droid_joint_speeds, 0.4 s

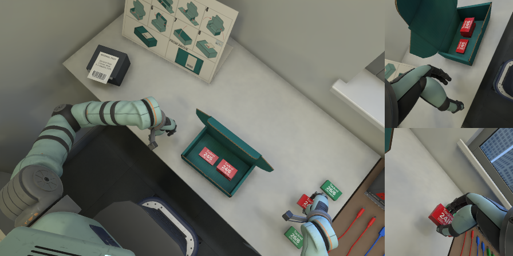R joints 32 50 -21 102 63 -85 55, 545 -297 101, 1 -1 -100, 100 6 1, 33, tips 12 16 105, 17 61 105, 3 62 105. L joints 34 43 -24 125 106 -140 89, 380 198 127, -40 14 -91, -85 31 42, 54, tips 13 -6 105, 18 -73 106, 3 -73 105. Torso joints 255. Base. Camera 262 -49 1058, 21 19 -96, 69 -73 1

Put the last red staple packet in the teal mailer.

[-0.11, -0.10, -0.19, 0.84, -0.03, -0.73, 0.91, 0.78, 0.000, 0.000, 0.000, 0.000, 0.000, 0.000, 0.000, 0.000, 0.000, 0.00, 0.00, 0.00, 0.00, 0.00, 0.00, 0.00, 0.33, 0.000, 0.000, 0.000, 0.000, 0.000, 0.000, 0.000, 0.000, 0.000, 0.000, 0.000, 0.000, 0.000]
